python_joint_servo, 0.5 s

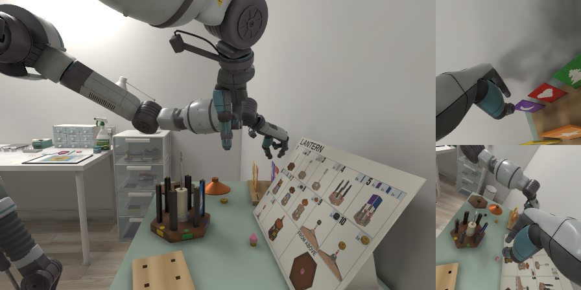R joints 116 52 -108 94 122 -50 -47, 719 -199 285, 1 0 -100, 25 97 0, 3, tips 21 41 153, 24 76 155, 9 55 93. L joints 70 18 -44 64 0 -68 25, 975 238 152, 15 46 -88, -99 1 -16, 8, tips 21 -37 153, 23 -78 155, 8 -54 93. Torso joints 522. Base. Camera 657 -726 371, 7 98 -18, 100 -7 2
right.servo_j([2.024, 0.915, -1.894, 1.644, 2.121, -0.872, -0.829])
right.gripper.move(0.003)
right.move_thumb(0.021, 0.041, 0.153)
right.move_index(0.024, 0.076, 0.155)
right.move_middle(0.009, 0.055, 0.093)
left.servo_j([1.219, 0.323, -0.773, 1.124, 0.004, -1.192, 0.442])
left.gripper.move(0.008)
left.move_thumb(0.021, -0.037, 0.153)
left.move_index(0.023, -0.078, 0.155)
left.move_middle(0.008, -0.054, 0.093)
torso.move(0.522)
base.move(0.000, 0.000, 0.000)

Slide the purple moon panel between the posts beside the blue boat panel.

right.servo_j([2.027, 0.916, -1.893, 1.646, 2.121, -0.873, -0.828])
right.gripper.move(0.004)
right.move_index(0.023, 0.076, 0.155)
left.servo_j([1.200, 0.324, -0.795, 1.089, 0.000, -1.144, 0.474])
